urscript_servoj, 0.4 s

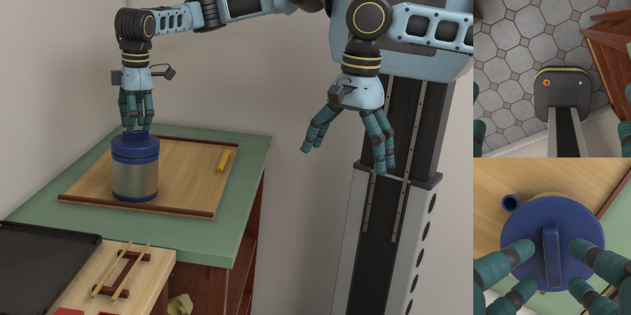R joints 19 71 -21 98 72 -91 -47, 431 -445 1045, 0 0 -100, 49 87 0, 26, tips 18 -21 131, 19 21 131, -19 21 131, -19 -21 131. L joints 84 30 -83 97 -95 95 -24, 473 83 1132, 0 0 -100, 0 -100 0, 112, tips 19 66 131, 19 -66 131, -19 -66 131, -19 66 131. Torso joints 865. Base. Camera 1269 403 1435, -77 -52 -36, -58 81 7
servoj([0.3280, 1.2380, -0.3633, 1.7051, 1.2598, -1.5968, -0.8128]) # right
rq_move(196) # right
set_thumb([0.018, -0.021, 0.131]) # right
set_index([0.019, 0.021, 0.131]) # right
set_middle([-0.019, 0.021, 0.131]) # right
set_ring([-0.019, -0.021, 0.131]) # right
servoj([1.4653, 0.5265, -1.4432, 1.6851, -1.6539, 1.6547, -0.4215]) # left
rq_move(0) # left
set_thumb([0.019, 0.066, 0.131]) # left
set_index([0.019, -0.066, 0.131]) # left
set_middle([-0.019, -0.066, 0.131]) # left
set_ring([-0.019, 0.066, 0.131]) # left
set_torso([0.865])
set_base([0.000, 0.000, 0.0000])

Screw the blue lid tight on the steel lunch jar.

servoj([0.3202, 1.2349, -0.3673, 1.7032, 1.2553, -1.5852, -0.8236]) # right
rq_move(219) # right
set_thumb([0.018, -0.015, 0.131]) # right
set_index([0.019, 0.016, 0.131]) # right
set_middle([-0.019, 0.016, 0.131]) # right
set_ring([-0.019, -0.015, 0.131]) # right
set_base([0.000, 0.000, 0.0001])
